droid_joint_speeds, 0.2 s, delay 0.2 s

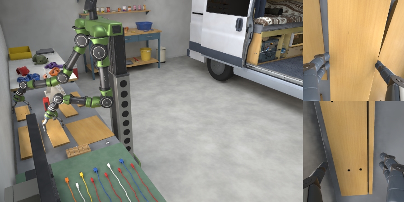R joints 22 27 59 20 -50 147, 657 -422 40, 0 0 -100, -100 -5 0, 125, tips 0 -72 145, 12 70 147, -12 70 147. L joints -18 -9 112 -15 -66 -157, 461 125 87, 0 -1 -100, 100 7 0, 103, tips 0 59 146, 12 -61 147, -12 -61 147. Torso joints 661. Base. Camera 558 1842 1045, -43 -79 -43, -88 48 -1

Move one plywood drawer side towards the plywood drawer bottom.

[0.00, 0.02, -0.10, 0.03, 0.07, -0.04, 0.01, 0.000, 0.000, 0.000, 0.000, 0.000, 0.000, 0.000, 0.000, 0.000, 0.00, 0.00, 0.00, 0.00, 0.00, 0.00, 0.30, 0.000, 0.000, 0.000, 0.000, 0.000, 0.000, 0.000, 0.000, 0.000, 0.000, 0.000, 0.000, 0.00]
